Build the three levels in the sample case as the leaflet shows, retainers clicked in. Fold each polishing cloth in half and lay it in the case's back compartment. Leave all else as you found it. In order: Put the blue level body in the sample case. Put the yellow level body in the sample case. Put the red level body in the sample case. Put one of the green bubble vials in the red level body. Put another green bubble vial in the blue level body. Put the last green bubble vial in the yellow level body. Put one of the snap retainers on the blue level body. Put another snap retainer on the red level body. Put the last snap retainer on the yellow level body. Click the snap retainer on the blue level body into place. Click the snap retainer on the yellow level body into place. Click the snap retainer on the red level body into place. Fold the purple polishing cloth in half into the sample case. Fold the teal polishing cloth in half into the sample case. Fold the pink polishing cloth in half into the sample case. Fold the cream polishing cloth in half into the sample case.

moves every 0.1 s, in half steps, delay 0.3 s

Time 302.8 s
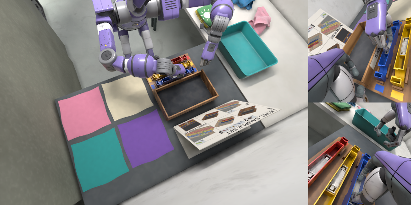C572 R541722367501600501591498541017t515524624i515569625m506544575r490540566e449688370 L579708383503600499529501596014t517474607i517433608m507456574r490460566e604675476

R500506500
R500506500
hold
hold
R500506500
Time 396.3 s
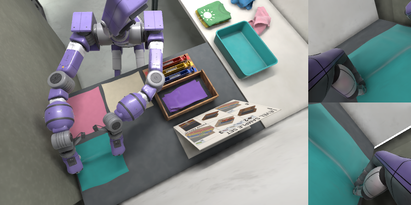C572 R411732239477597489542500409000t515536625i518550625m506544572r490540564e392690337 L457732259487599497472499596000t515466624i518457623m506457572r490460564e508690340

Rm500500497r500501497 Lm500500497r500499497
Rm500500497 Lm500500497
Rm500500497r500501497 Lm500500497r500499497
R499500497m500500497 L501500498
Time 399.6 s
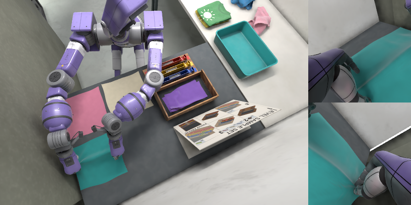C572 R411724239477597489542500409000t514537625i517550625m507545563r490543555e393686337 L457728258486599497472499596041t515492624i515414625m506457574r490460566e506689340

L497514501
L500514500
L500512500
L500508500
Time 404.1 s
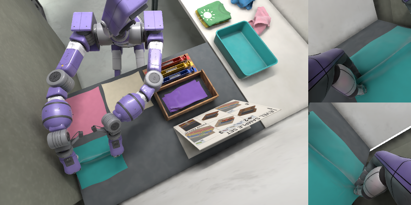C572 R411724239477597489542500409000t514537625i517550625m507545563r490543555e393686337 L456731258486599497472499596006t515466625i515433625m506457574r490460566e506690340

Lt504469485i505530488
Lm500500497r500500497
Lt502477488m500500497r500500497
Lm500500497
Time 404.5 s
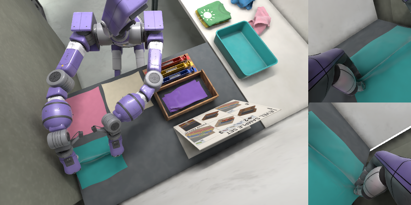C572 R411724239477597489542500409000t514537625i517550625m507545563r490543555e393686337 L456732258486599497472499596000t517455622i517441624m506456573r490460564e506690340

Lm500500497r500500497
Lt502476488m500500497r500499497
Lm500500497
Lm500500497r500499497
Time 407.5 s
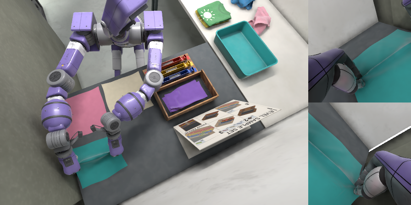C572 R411722239477597489541500409000t514537625i517550625m507545563r490543555e394685337 L456727259486599497472499596000t517454622i517440624m507455563r490457556e506688340

R503490499 L502478501
R501490498 L502478501
R500490500 L501478503
R500490500 L499480502
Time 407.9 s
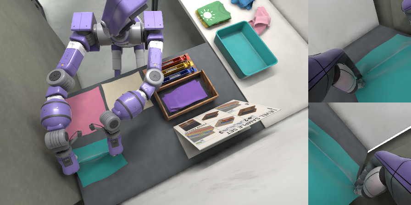C572 R412720239477597489542500409000t514537625i517550625m507545563r490543555e395684337 L456722259486599497472499596000t517454622i517440624m507455563r490457556e506685340

R500494500 L500490500
hold
hold
hold
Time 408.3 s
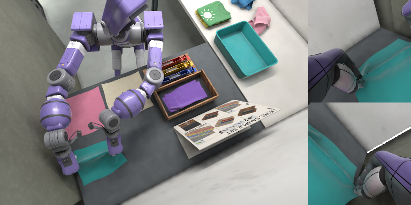C572 R412718239477597489542500409000t514537625i517550625m507545563r490543555e396683336 L456718259486599497472499596000t517454622i517440624m507455563r490457556e506684341

hold
R499490502 L501492503
R501478503 L500482504e502484501
R503464503e510474502 L501468507e506476502
R504456502 L503460508
R504446502 L502452510498500499500
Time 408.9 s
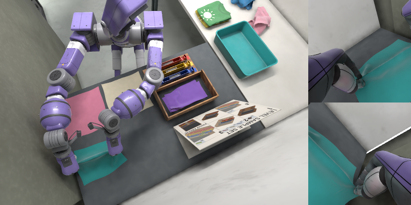C572 R412717239477597489542500409000t514537625i517550625m507545563r490543555e396682337 L457717260486599497472499596000t517454622i517440624m507455563r490457556e506682341

R505444504 L502450512
R505442509 L504448515498502499500
R507442514497502501500 L508448517496502498500
R507446518496504500500 L511450520494502498500
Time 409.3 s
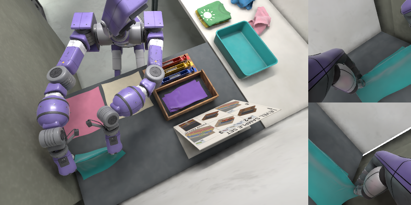C572 R412709240477597489542500409000t514537625i517550625m507545563r490543555e399677337 L457710261487599497472499596000t517454622i517440624m507455563r490457556e506679341

R506450527494504498500 L510452522494502499500
R508452532493504497500 L514454523494504499500
R510454533491504496500 L513454525493504497500
R512454533491504496500e456480520 L515454526493504497500e534474508
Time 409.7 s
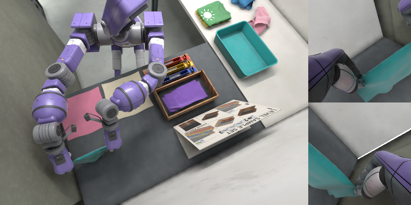C572 R414696243477596487540498408000t514537625i517550625m507545563r490543555e396671339 L459698265488599493473503596000t517454622i517440624m507455563r490457556e511673343

R510454533493504495500 L513456525492504499500e532474512
R511458531495504496500 L514458523492504499500
R509466525494504498500 L511464520494504498500
R507472520494502498500 L509472515496504498500
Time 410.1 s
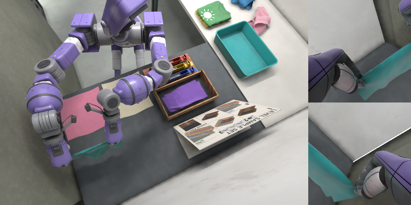C572 R416686249479596482537491408000t514537625i517550625m507545563r490543555e386667343 L461688270489599488476509597000t517454622i517440624m507455563r490457556e518668344

R504478515496502498500 L506478511
R503488508 L504488506498502499500
R501496503 L503496503498500499500
R500500500
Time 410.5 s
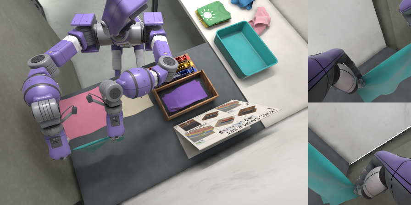C572 R418679254480596478535486407000t514537625i517550625m507545563r490543555e382665345 L463682274489598484479513597000t517454622i517440624m507455563r490457556e521666346

hold
hold
hold
hold
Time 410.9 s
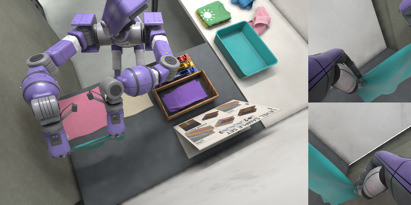C572 R418678255480596478534486407000t514537625i517550625m507545563r490543555e382665345 L464680274490598483479514597000t517454622i517440624m507455563r490457556e522666346

hold
hold
hold
hold
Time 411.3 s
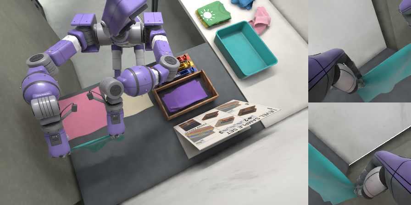C572 R418678255480596478534486407000t514537625i517550625m507545563r490543555e382665345 L464681274490598483479514597000t517454622i517440624m507455563r490457556e522666346

hold
hold
hold
hold
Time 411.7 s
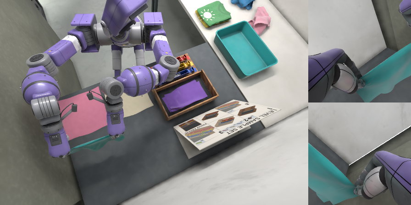C572 R418678255480596478534486407000t514537625i517550625m507545563r490543555e382665345 L464681274490598484479514597000t517454622i517440624m507455563r490457556e522666346

hold
hold
hold
hold
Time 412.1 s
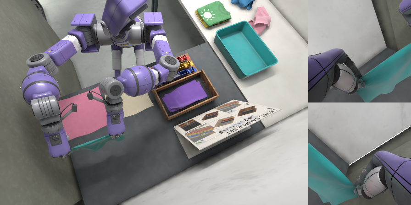C572 R418678255480596478534486407000t514537625i517550625m507545563r490543555e382665345 L464681274490598483479514597000t517454622i517440624m507455563r490457556e522666346

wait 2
B497501503
B487505514
B473511529
L504496506 B459516543
B449519552
B444520557
B447519555
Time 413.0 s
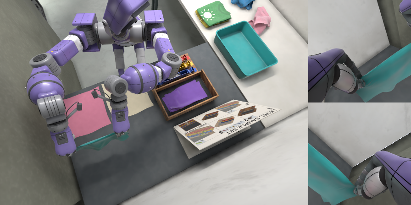C572 R430679260482596478539486409000t514537625i517550625m507545563r490543555e393665350 L475681281491598483474514595000t517454622i517440624m507455563r490457556e531666360

B456516546
B466513535
B483507518
hold
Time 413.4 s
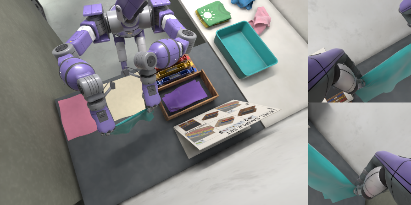C572 R465678281485596475553486416000t514537625i517550625m507545563r490543555e414665363 L506680310493598481459514590000t517454622i517440624m507455563r490457556e549666395

hold
hold
hold
hold
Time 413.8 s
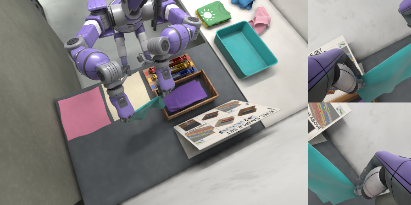C572 R475678288486596474557486419000t514537625i517550625m507545563r490543555e418665366 L515681319494598481455514588000t517454622i517440624m507455563r490457556e552666403

hold
hold
hold
hold
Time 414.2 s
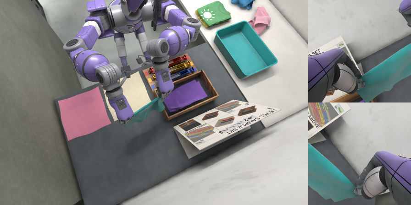C572 R475678288486596474557486419000t514537625i517550625m507545563r490543555e417665366 L514681318494598481455514588000t517454622i517440624m507455563r490457556e552666402

hold
hold
R502500501 L502500501
R507500509 L509500508
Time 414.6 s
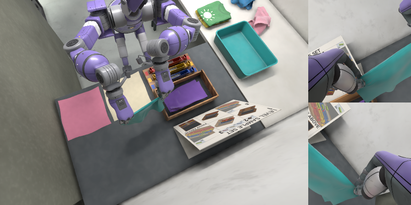C572 R475678288486596474557486419000t514537625i517550625m507545563r490543555e418665366 L514681318494598481455514588000t517454622i517440624m507455563r490457556e552666402

R516500518500502500500 L519500517500502500500
R529498530500504500500 L531500524500504500500
R537498540500504500500 L540498533500504500500
R545500548500506500500 L551498539500506500500
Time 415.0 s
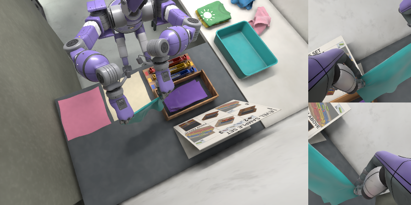C572 R476678289486596474557486419000t514537625i517550625m507545563r490543555e417665366 L516681319494598481455514588000t517454622i517440624m507455563r490457556e554666403

R547500553500506500500 L555500543500506500500
R551500554500506500500 L556502546502506501500
R551500554502506501500e522482505 L555500545502506501500e554506547
R551500554502506501500 L555498545502506501500
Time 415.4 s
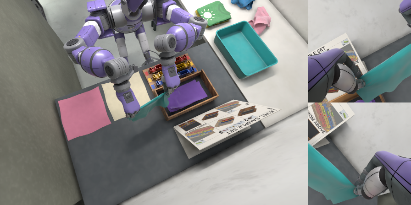C572 R484678297485596474554486417000t514537625i517550625m507545563r490543555e419664366 L524680326494598481458515590000t517454622i517440624m507455563r490457556e566669410

R551498554500506500500 L557498544500506500500
R551500554500506500500 L557500544500506500500
R551500554502506501500 L557500544500506500500
R551500554502506501500 L556500546502506501500
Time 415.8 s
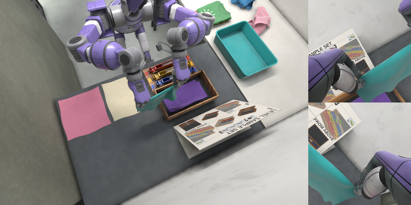C572 R494678309484596475550486415000t514537625i517550625m507545563r490543555e424661367 L536680335492598482462514591000t517454622i517440624m507455563r490457556e576671419

R551498553500506500500 L556498546502506501500
R551498554500506500500e541484511 L556498546502506501500
R551500554500506500500e539480515 L556498546500506500500
R549500554500506500500 L555500543500506500500
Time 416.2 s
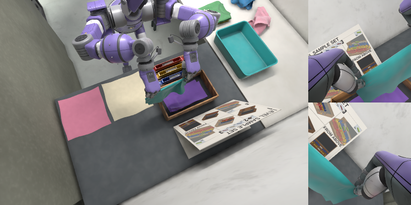C572 R503678318483596476547486413000t514537625i517550625m507545563r490543555e430659368 L546680343492598482465514593000t517454622i517440624m507455563r490457556e583673427

R551502554 L555502545500506500500e527508559
R549510554500504500500 L552510546
R541522550 L546520546500504500500
R530540541502502501500 L534538538
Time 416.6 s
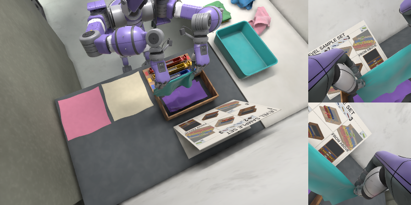C572 R515678331482596476543486411000t514537625i517550625m507545563r490543555e442655371 L559680354491598482470514594000t517454622i517440624m507455563r490457556e592677441

R522552531 L522552529
R511552516 L510552517
R504544506 L503544508
R499532502501500498500 L501532503
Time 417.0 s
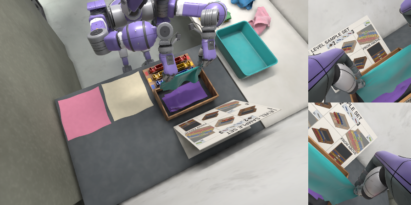C572 R522682340482596477541486410000t514537625i517550625m507545563r490543555e447655372 L567684362490598482472514595000t517454622i517440624m507455563r490457556e595680451

R500522500 L500522500
R500512500 L500512500
hold
hold
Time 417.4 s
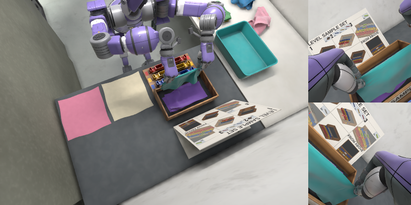C572 R524692342482596477541486410000t514537625i517550625m507545563r490543555e447660370 L568694365490598482472514595000t517454622i517440624m507455563r490457556e597685456

hold
hold
hold
R499498497
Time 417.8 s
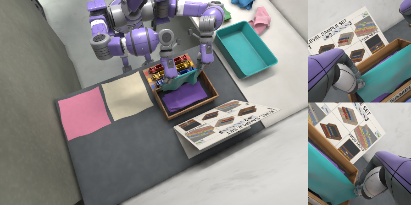C572 R524693342482596477541486410000t514537625i517550625m507545563r490543555e447661369 L568695365490598483472514595000t517454622i517440624m507455563r490457556e597685457

hold
hold
hold
hold
